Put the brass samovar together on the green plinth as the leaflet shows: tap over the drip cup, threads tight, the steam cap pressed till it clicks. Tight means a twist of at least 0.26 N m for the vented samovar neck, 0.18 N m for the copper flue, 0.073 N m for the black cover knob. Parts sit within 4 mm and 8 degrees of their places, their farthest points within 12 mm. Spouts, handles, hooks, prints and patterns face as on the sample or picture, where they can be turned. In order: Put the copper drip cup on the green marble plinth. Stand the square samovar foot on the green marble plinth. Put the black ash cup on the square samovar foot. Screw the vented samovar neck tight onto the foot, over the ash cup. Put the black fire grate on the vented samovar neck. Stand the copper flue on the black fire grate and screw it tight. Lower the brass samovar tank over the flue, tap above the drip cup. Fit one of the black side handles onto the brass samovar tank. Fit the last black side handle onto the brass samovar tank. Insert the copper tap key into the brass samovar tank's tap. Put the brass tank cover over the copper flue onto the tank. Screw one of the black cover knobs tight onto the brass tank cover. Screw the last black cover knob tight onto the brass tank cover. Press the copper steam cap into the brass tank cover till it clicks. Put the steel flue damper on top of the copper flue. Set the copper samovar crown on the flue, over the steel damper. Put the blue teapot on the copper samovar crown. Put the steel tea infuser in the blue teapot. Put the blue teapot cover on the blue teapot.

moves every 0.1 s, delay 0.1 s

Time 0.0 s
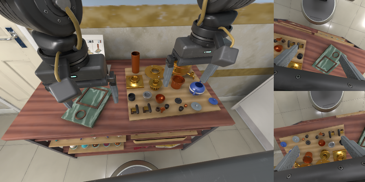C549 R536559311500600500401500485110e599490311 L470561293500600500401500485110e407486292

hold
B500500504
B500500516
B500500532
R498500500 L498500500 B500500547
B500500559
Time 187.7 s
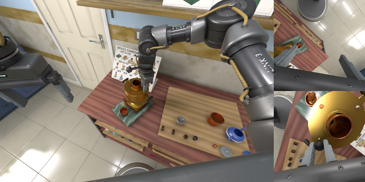C549 R509621360499600500472499596023e563528339 L439561293500600500401500485110e379487270

hold
R500501500
R500503500
R500506500
R500506500
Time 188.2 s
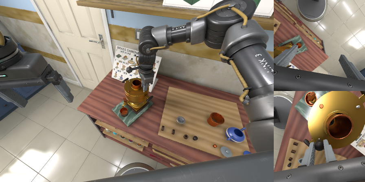C549 R510622360499600500472499596023e563529339 L439561293500600500401500485110e379487270

R500506499
R500506499
R500506499
R500505500
R500505500
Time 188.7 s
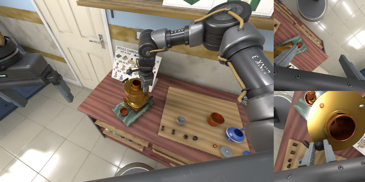C549 R510625360499600500472499596023e563531340 L439561293500600500401500485110e379487270

R500505500
R500505499
R500505499
R500500500
R500500501
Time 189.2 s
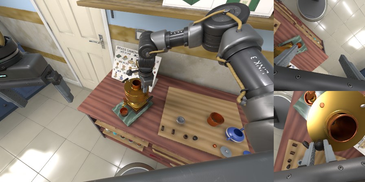C549 R510626361500600501472499596023e562532341 L439561293500600500401500485110e379487270

hold
R500500500500500500500
R500500500
hold
R500500500500506500500
R500500500500526500500
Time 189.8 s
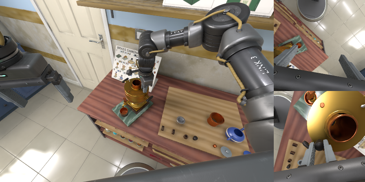C549 R510626360500600500472500596023e562532340 L439561293500600500401500485110e379487270

R500501501500545500500
R500501501499556500500e500506501
R500501500500559500500
R500501500500559499500e499504501
R500501500499559500500e499499500
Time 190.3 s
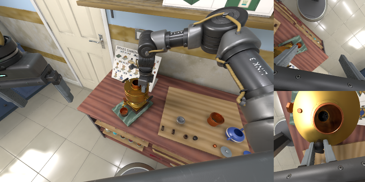C549 R510626361500600500538500593023e563534341 L439561293500600500401500485110e379487270

R500501501500559500500
R501501501500555500500e499500500
R500501500500541500500e498499500
R501501501500529500500
R500501500500521500500
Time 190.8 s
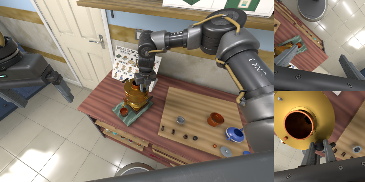C549 R510626361500600500596500529023e563534341 L439561293500600500401500485110e379487270

R500501500500520500500
R500501500500519500500
R500501500500523500500e499500500
R500501500500536500500e498496499
R500501500500549500500
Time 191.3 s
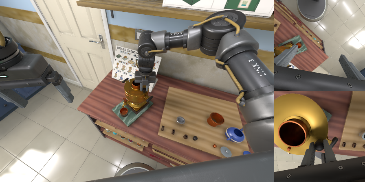C549 R510626361500600500600500494023e563535341 L439562293500600500401500485110e379487270

R500501500500556500500e500500500
R500501500500559500500e500500500
R501501500500559500500e498498500
R501501500500559500500e500501500
R500501500500558500500e500500500
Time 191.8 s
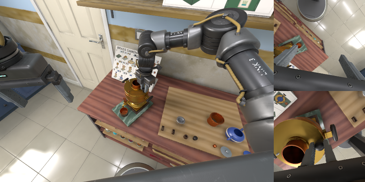C549 R510626361500600500558500419023e563534341 L439561293500600500401500485110e379487270

R500501500500559500500e499500500
R500501500500559500500
R500501500500559500500e499500500
R500501500500559499500
R500501500500559499500e497496499
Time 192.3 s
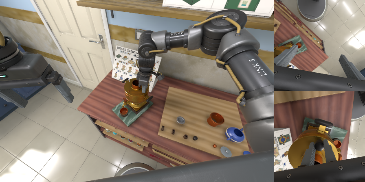C549 R510626360500600500467500406023e563535341 L439561293500600500401500485110e379487270

R500501500500559500500
R500501500500555500500e500504501
R500501500500545499500
R500501500500530499500
R500501500500516500500
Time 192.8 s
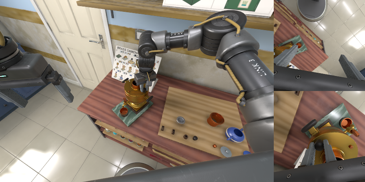C549 R510626360500600500407500463023e564536341 L439561293500600500401500485110e379487270

R500501500500507500500
R500501500500503499500
R500501500500502499500
hold
R500501500500501500512
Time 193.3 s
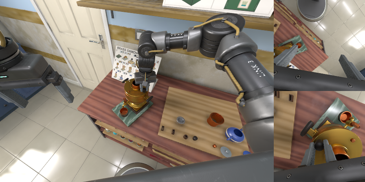C549 R510626360500600500401500485023e564537341 L439562293500600500401500485110e379487270

hold
hold
R500500500500500499500
R500499500500493499500
R500499500500473500500
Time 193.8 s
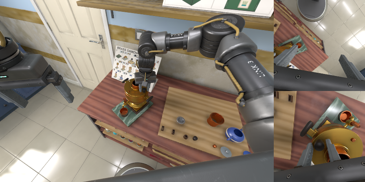C549 R510627360500600500401500486035e564538341 L439562293500600500401500485110e379487270

R500499500500453500500e497489498
R500500500500441500500
R500500500500439500500e494485497
R500499500499438500500
R500499500499443500500
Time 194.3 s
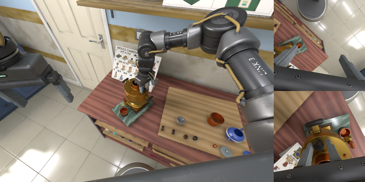C549 R510626360500600500434500425035e562533340 L439561293500600500401500485110e379487270

R500499500500456501500
R501500500500470501500e498492498
R501500500500478500500
R500500500500480500500
R500500500500480500500
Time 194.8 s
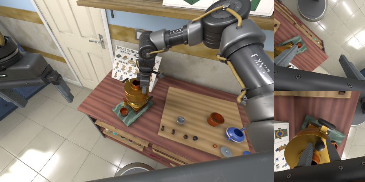C549 R510626360500600500496500400035e560528339 L439561293500600500401500485110e379487270

R500500500500475500500
R500500500500462500500
R500500500500449500500e493487496
R500499500500441500500e496492498
R500499499500438500500
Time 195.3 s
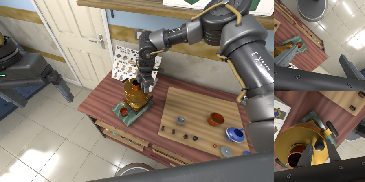C549 R510626360500600500548500412035e559525338 L439561293500600500401500485110e379487270

R500500500500438501500e501500500
R500501500500438500500
R500500500499438500500e501501500
R500499500500439500500
R500500500499438500500e503503501
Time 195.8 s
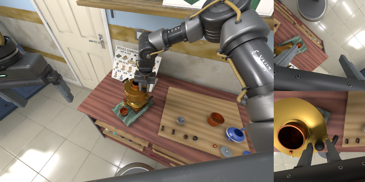C549 R510626360500600500600500494035e557523338 L439561293500600500401500485110e379487270

R500500500500438501500
R501500500500439500500e502503501
R501500500500438500500
R500500500500438500500e501502501
R499500500499439501500e501500500
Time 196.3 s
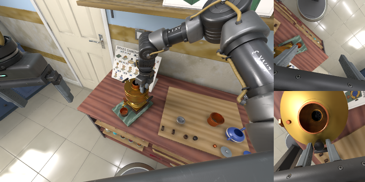C549 R510626360501600500557500582035e558524338 L439561293500600500401500485110e379487270

R500500500499439500500e502503501
R500500500500438500500
R500499500500438500500e500499500
R500499500500438501500e501500500
R500500499499438500500e501501500
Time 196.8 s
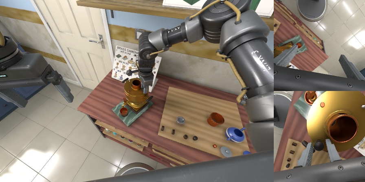C549 R510626361500600500461500592035e557524338 L439561293500600500401500485110e379487270

R500500500500443500500
R500500500500457500500
R500500500500474500500
R500500499500488500500
hold
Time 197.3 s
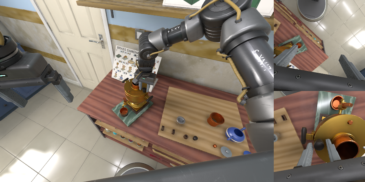C549 R510626361500600500407500536035e557522337 L439561293500600500401500485110e379487270

hold
R501500500500500500478
R500500500
hold
hold
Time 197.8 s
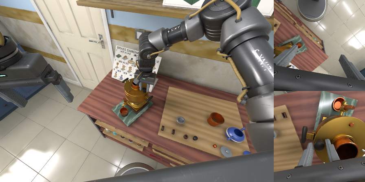C549 R510626360500600500405500532025e557522337 L439561293500600500401500485110e379487270

hold
hold
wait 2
R500500500500522500500
R500500500500544501500
R500500500500558501500
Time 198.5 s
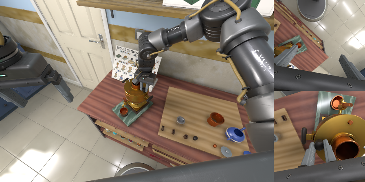C549 R510626360501600500412501547022e557522337 L439561293500600500401500485110e379487270

R501500500500559501500
R500500500500560500500
R500500500500560500500
R500500500500559500500
R500500500500557500500
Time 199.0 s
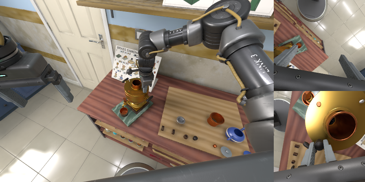C549 R510626360500600499490501599022e561529339 L439561293500600500401500485110e379487270

R500500500500545500500
R500500500500531500500
R500500500500523500500
R500500500500520500500
R500500500500520500500
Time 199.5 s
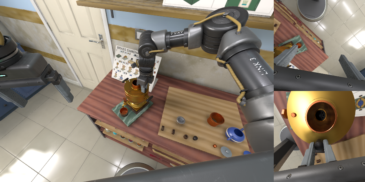C549 R510626360500600499549501587022e563534341 L439561293500600500401500485110e379487270

R500500500500522500500e501500500
R500500500500534500500
R500500500500547500500e499499500
R500500500500557500500
R500500500500559499500e498498500
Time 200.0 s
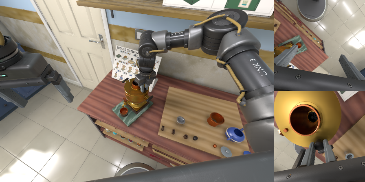C549 R510626360499600499588501548022e564535341 L439561293500600500401500485110e379487270

R500500499500560499500e499500500
R500500499500557499500e498499500
R500500499500546500500e498496499
R500500500500532500500
R500500500499523500500
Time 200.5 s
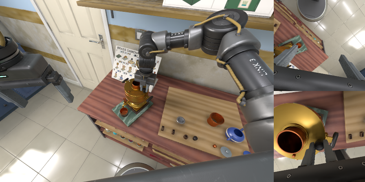C549 R510626360499600500593501463022e564535341 L439561293500600500401500485110e379487270

R500500500499520500500
R500500500500520500500
R500500500500522500500e498498500
R500500499499534500500e497495499
R500500499499547499500
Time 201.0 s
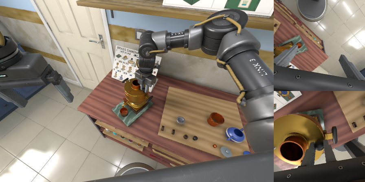C549 R510626360499600500577501436022e564535341 L439561293500600500401500485110e379487270

R500500499499557499500e498500500
R500500500499559500500
R500500500499559500500e498498500
R500500500499559500500e499500500
R500500500499559500500e498496499
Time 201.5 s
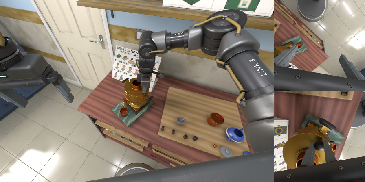C549 R510626360500600500490500400022e564535341 L439561293500600500401500485110e379487270

R500500500499560500500e499500500
R500500500499560500500
R500500500499558500500e501505501
R500500500499547500500e500500500
R500500500499533500500
